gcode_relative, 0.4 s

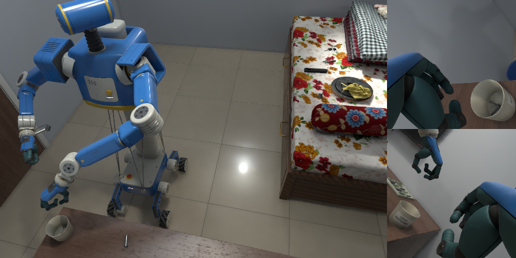R 497 -210 444, 53 32 -79, 67 41 62, 6, tips 17 32 106, 18 62 108, 6 43 74. L 663 22 450, 18 0 -98, -69 71 -13, 5, tips 17 -32 106, 18 -62 108, 7 -43 74. Base. Camera 1022 736 1429, -65 -21 -73, -24 97 -6

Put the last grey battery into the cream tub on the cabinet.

T1 G91 G1 X0.0 Y0.3 Z0.1 A0.0 B0.0 C0.0 S6.1
T2 G91 G1 X-7.4 Y7.3 Z11.7 A-4.6 B3.8 C1.9 S4.8
